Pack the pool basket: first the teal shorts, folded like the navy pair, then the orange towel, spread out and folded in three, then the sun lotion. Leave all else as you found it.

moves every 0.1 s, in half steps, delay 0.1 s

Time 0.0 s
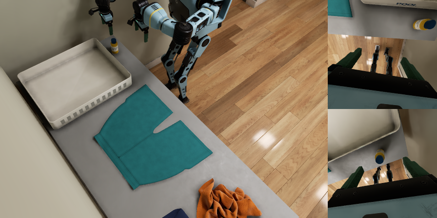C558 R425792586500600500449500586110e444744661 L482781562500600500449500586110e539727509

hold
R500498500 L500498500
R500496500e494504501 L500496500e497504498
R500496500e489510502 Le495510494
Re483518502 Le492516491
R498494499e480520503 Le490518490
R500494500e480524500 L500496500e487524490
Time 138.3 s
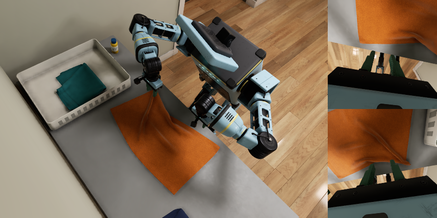C558 R501782452500600500435500576043e482732527 L567790411510599509435500576041e624750363

R505536544502502497500e491514536 L525534494501498498500
R507542550504502495500e491512541 L526538495
R508546556504502495500e489520547 L530542493501498498500
R508550559504502495500 L532546491501496498500
R507556563505504494500 L534550491502496497500
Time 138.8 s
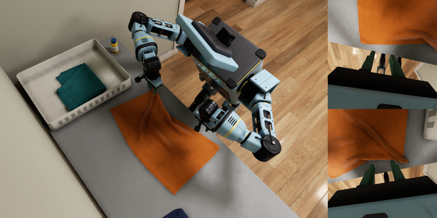C558 R503792464503600502437500578043e479736537 L573799409511599510434500575041e631755361

R508558566505504494500 L536552492
R508558569505502494500 L537554491501498498500
R510558570505502494500 L537554491501496498500
R510560570505504494500 L539552492501496498500e543518503
R508558569505504494500e507530558 L536552492501496498500e543514503
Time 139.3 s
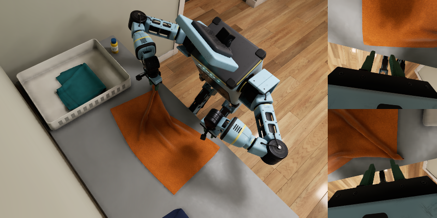C558 R505808482509599506439500579043e477746552 L583814407513598512432500573041e643763361

R508556566505502494500 L534548491
R507550560504502495500 L534546491501498498500
R508548556505502496500 L532544494502498497500
R507544553505502496500 L529540495
R506538545504502495500 L525534494501498498500
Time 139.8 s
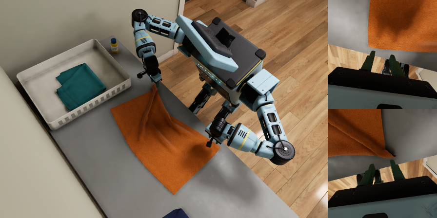C558 R507823500514598510441500581043e480755567 L593827405514598514430500572041e654768362

R505532536502502497500 L519528494
R503518522 L511518496
L504506498
hold
hold
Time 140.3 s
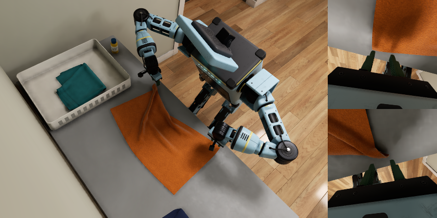C558 R508830508517598512442500582043e482759575 L597833404515598515429500571041e659770363

hold
hold
R497512500 L498506499500498500500
R494522501 L498514499500496500500
R494528501 L498522499
R493532500e497506490 L500524497498496499500
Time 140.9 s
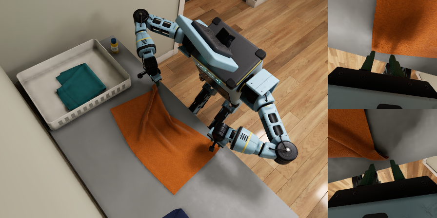C558 R508833508517598512442500582043e482760575 L597835404514598515428500570041e659771363

R493534500e496502492 L501524498498496499500
R492534501500500500500e498510493 L500524497500496500500
R494530501e498514496 L500522497
R494522501e499510494 L500518497500496500500
R496514502e500502497
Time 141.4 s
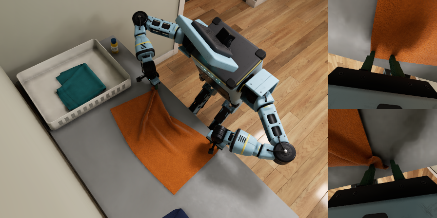C558 R506841508517598512442500582043e481762573 L597841403514598515426500567041e658773363

R496514502500500500492 L500508500500500500493
R497512500 L499508502
R498512499503502502486 L496508502500500500490
L496508502
R500512503504500501490 L495508504501500498495
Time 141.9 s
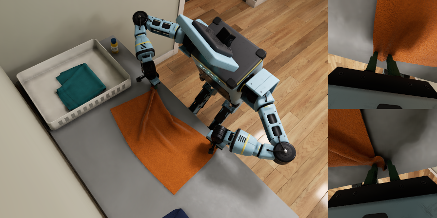C558 R506841507517598511442501582028e481762573 L596841403513598515426500567026e658773363

R500512500504500501490
R500512503504500501494 L495508504500500500492
R500512503 L494508505
R500512503503502500494 L495508506500500500495
R502512501 L495508506
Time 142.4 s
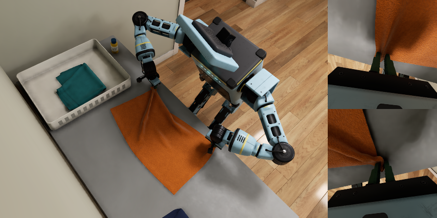C558 R506841507517598511442501581008e481762572 L595841404513598515426500567007e657773363

L496508505
R502512501 L494508505
L494508505
R500512500
hold
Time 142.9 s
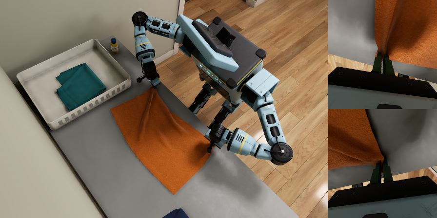C558 R507841507517598511443501582008e481762571 L594841405514598515426500567007e655774363

hold
R497494500500500503500 L498490496500498500500
R493476500499500504500 L497470490498498503500
R487460498496500505495 L496456485496498505495
R485448496496500505500 L496450482495496504500
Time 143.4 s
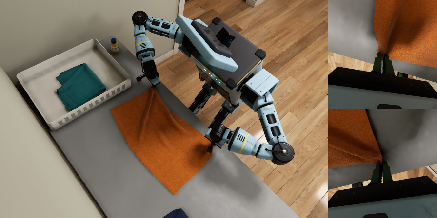C558 R505837506515598511443500582006e481761572 L594837404512598514425500566006e656773363

R485444494495500506500 L490446480494496505500
R483444490495500506500 L486444479494498505500
R478442486497500508500 L481442478494498505500e497472498
R473438482496500509500e501472498 L478440476492498507500e494470498
R470436477493500510500e502472497 L472438471492500507500
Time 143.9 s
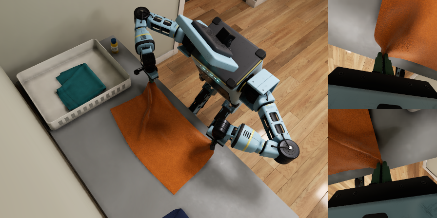C558 R500822503509599506442500582004e483757575 L590822398507599508423500564004e658766363

R465436473493500510500e500474493 L467436467491500508500
R460436470494500511500e497476488 L461434465491500508500
R457432467494500511500e497470480 L458434463490500507500
R455432463493500510500 L457434460490498507500
R453434462492500511500 L456434459491500508500
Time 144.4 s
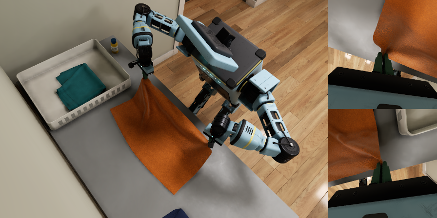C558 R490804495500600500442500582004e482749573 L580804389500600499423501564004e653759362

R453434462492500514500 L453434459490500510500
R453436462493500512500 L453436459487500510500
R452438461490500513500 L451438458487500510500e470470503
R452440461492500514500 L451440458487500510500
R451438458492500514500 L451440458487498510500
